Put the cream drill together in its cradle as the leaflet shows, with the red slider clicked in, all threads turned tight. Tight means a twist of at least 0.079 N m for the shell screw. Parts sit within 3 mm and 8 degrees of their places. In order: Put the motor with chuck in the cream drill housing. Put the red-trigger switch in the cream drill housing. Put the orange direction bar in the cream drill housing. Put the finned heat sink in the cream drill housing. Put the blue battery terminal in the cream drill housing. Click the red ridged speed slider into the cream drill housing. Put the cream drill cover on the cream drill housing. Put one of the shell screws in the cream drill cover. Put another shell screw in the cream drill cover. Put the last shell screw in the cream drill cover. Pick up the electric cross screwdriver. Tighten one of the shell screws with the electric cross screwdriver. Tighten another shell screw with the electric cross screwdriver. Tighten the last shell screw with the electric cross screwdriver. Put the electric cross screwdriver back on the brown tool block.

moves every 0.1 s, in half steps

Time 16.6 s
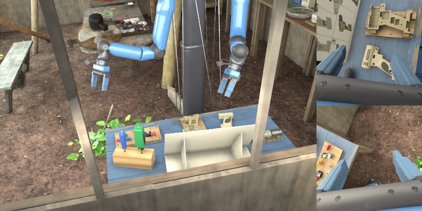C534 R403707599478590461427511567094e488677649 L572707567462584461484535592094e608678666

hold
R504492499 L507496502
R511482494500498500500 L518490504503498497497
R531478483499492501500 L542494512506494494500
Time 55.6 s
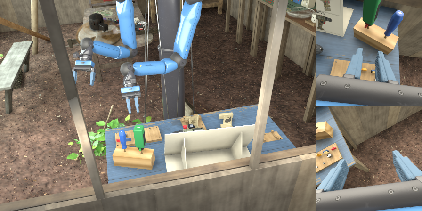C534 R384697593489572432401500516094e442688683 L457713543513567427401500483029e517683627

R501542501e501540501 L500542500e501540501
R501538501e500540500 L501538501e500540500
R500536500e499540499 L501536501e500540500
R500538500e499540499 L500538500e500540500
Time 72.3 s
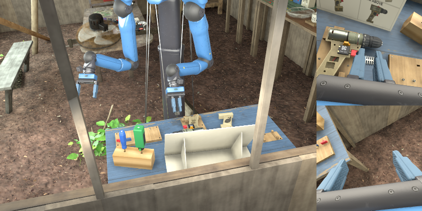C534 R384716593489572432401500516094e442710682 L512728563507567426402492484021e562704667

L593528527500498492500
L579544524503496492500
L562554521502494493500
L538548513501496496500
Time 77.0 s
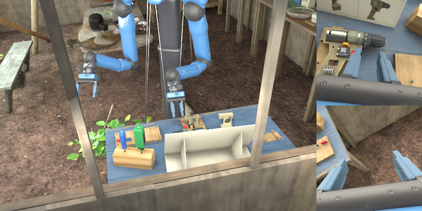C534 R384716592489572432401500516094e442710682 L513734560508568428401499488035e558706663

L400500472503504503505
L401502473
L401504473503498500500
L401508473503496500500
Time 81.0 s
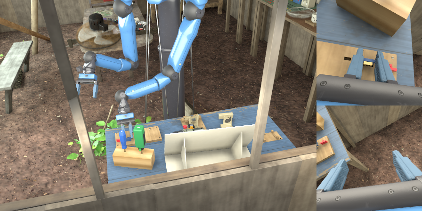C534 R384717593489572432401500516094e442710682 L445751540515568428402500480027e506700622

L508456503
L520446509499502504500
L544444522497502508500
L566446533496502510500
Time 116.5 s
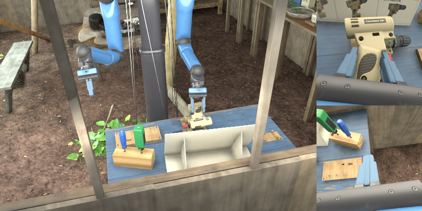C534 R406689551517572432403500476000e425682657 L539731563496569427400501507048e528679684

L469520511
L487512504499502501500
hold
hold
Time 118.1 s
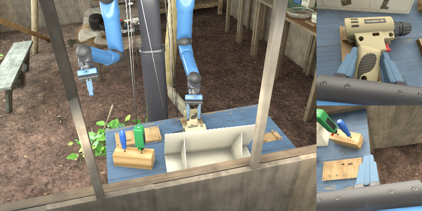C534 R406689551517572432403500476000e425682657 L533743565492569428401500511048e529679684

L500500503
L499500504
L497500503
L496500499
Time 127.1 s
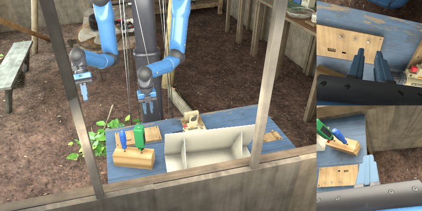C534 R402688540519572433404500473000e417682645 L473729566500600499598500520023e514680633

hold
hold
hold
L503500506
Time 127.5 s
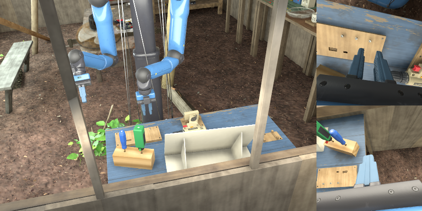C534 R401689538519572433404500473000e417682644 L472729565500600500598500520023e514680633

L500512503
L499530499
L500556500
L503572503
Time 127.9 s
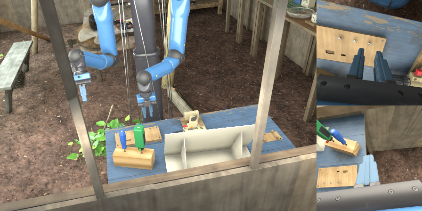C534 R401689538519572433404500473000e417682644 L472736566500600500598500520023e514680634

L506560506
L506538506
L503518503
L501506501
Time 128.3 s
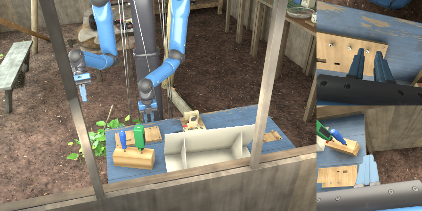C534 R401689539519572433404500473000e417682644 L473746566500600500598500520023e515681634

hold
hold
hold
hold
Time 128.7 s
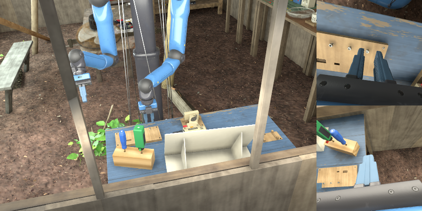C534 R401689538519572433404500473000e417682644 L473746566500600500598500520023e515681635

L497512500501500501500
L496526499
L497534497
L499536499
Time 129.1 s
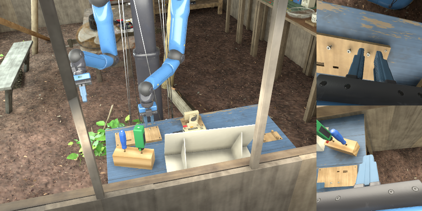C534 R401689539519572433404500473000e417682644 L472751566500600500598500520023e514680633

L500526500
L500514500
hold
hold
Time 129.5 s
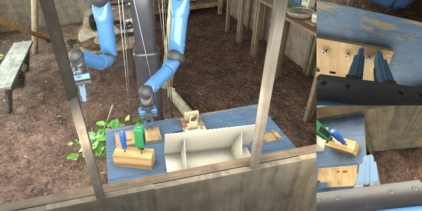C534 R401689538519572433404500473000e417682644 L472755566500600500598500520023e514680633

L500500500499500501477
hold
hold
hold
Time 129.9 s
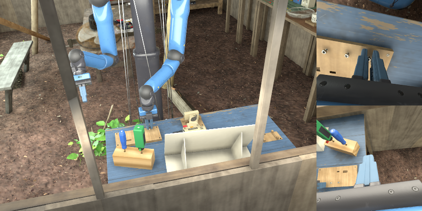C534 R401689539519572433404500473000e417682644 L472755566499600500598501520008e514680633

hold
hold
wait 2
L500488500
L501474501
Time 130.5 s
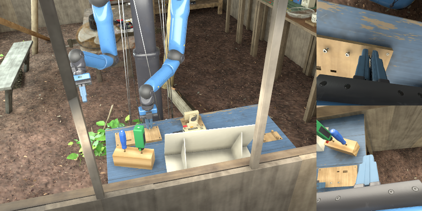C534 R401689538519572433404500473000e417682644 L472753566499600499598501520008e514680633

L507460499
L517450495501498499500
L538442488501496499500
L561440482500496500500
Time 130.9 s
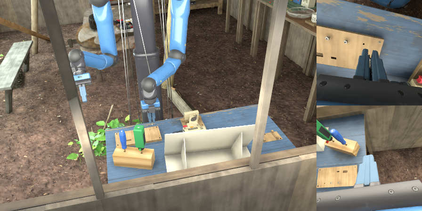C534 R401689539519572433404500473000e417682644 L478742564499600500598501522008e516681635

L574442484497500500500
L581448485497504500500
L586464483497508500500
L591478479497512497500
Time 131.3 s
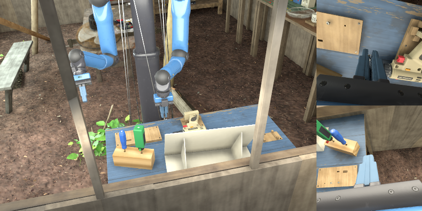C534 R401689539519572433404500473000e417682644 L496732560498600498598502518008e520682638

L592498474
L591514473501502499500
L585528476504496499500
L572534483503492497500
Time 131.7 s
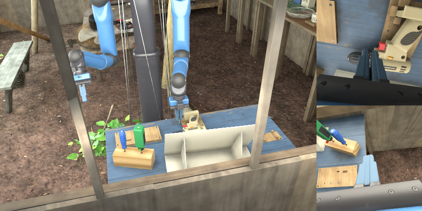C534 R401689539519572433404500473000e417682644 L515736555499600500598501518008e522681635

L547532491503494497500
L523526495501496499500
L507514499
hold
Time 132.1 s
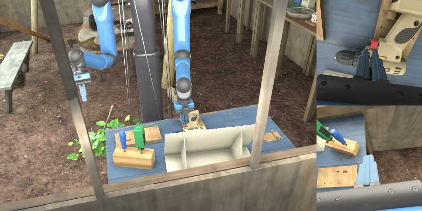C534 R401689538519572433404500473000e417682644 L520740554499600501598500520008e523681634

hold
L500500500
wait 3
L500500500
hold
hold
L501506499
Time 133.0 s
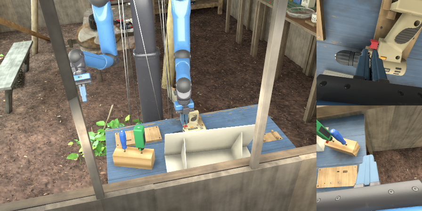C534 R401689539519572433404500473000e417682644 L520740554500600500598500520008e523681634

L501514496
L500516497
L500516500
L500514500
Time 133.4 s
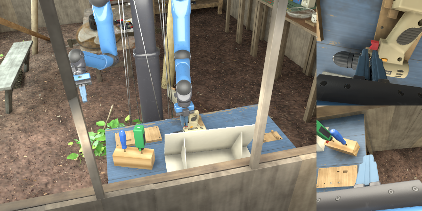C534 R401689538519572433404500473000e417682644 L520744554500600501598500520008e523681633

L500514500
L500510500
L500506500
hold
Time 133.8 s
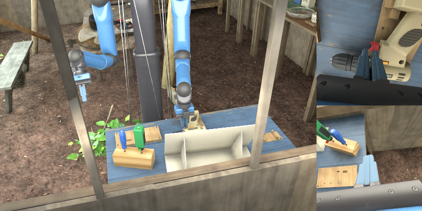C534 R401689539519572433404500473000e417682644 L520746554500600500598500520008e523681633

hold
L500498500499500499500
hold
hold
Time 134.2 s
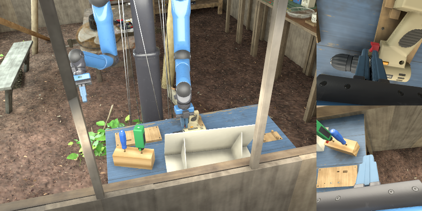C534 R401689538519572433404500473000e417682644 L520746554500600500598500520008e523681633

L500498500500500500510
L500498500500500500508
hold
hold
L500498500
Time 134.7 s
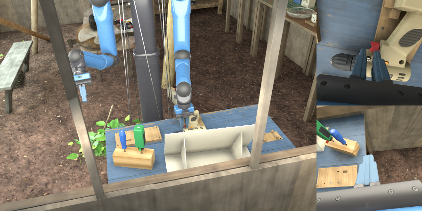C534 R401689539519572433404500473000e417682644 L520746554500600500598500520016e523681633

L501488501
L499472501
L487458504
L470452507503502500504
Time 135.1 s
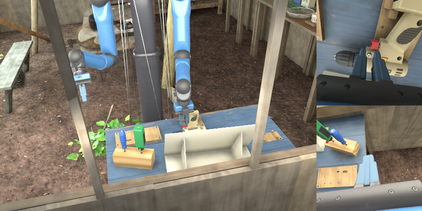C534 R401689538519572433404500473000e417682644 L519740554500600500598500520016e523681634

L440468513
L411486517504502499506
L398498519
L395500516
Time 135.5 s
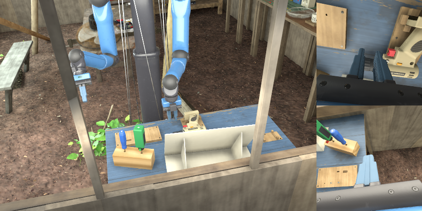C534 R401689539519572433404500473000e417682644 L505736557501600502598499519022e520681633

L395504516
L395506516499498501500
L397508514
L398514516497498503503
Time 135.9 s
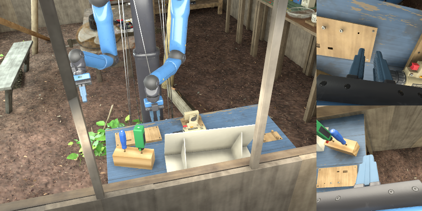C534 R401689538519572433404500473000e417682644 L482737560501600502598498519022e515680631

L405526514
L419536515497500503500
L448534509
L476530504500500503503
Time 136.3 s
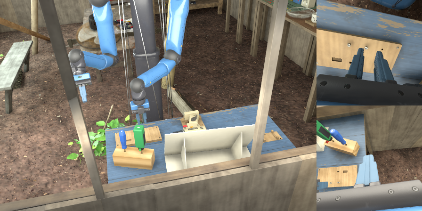C534 R401689539519572433404500473000e417682644 L462744564501600500598499520025e509679628

L492518500
hold
hold
hold
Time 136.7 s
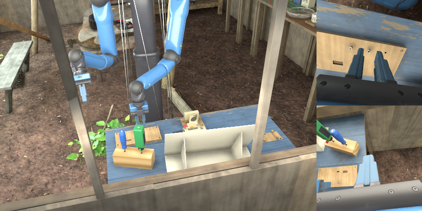C534 R401689538519572433404500473000e417682644 L461746564500600500598500520025e508678628

hold
hold
L501512501
L501526501
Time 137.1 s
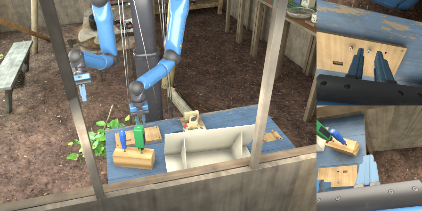C534 R401689539519572433404500473000e417682644 L461747564499600500598501520025e508678628

L501534501
L500534500
L499526501
L499512501
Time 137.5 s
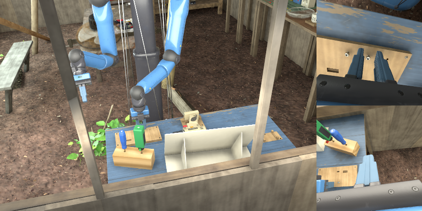C534 R401689538519572433404500473000e417682644 L461754564500600500598500520025e508678627

L500504500
hold
hold
L500498500500500500475
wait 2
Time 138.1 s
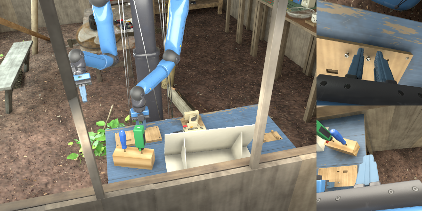C534 R401689539519572433404500473000e417682644 L461755564500600500598500520025e508678627

hold
L500500500
hold
hold
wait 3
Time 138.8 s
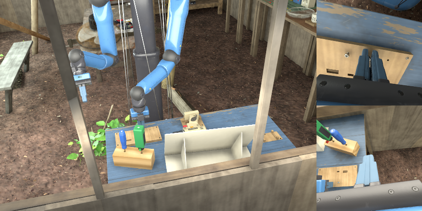C534 R401689539519572433404500473000e417682644 L461755564500600500598500520008e508678627

L500488500
L501474499
L511460497
L526450495501498499500
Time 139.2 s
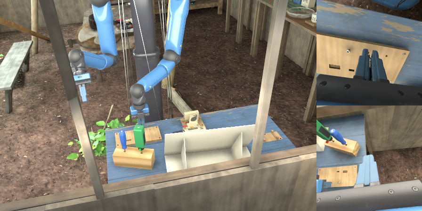C534 R401689538519572433404500473000e417682644 L462751563499600500598501520008e509679628

L550448488503496497500
L575450483503494497500
L589458486503496497500
L593462490503500497500
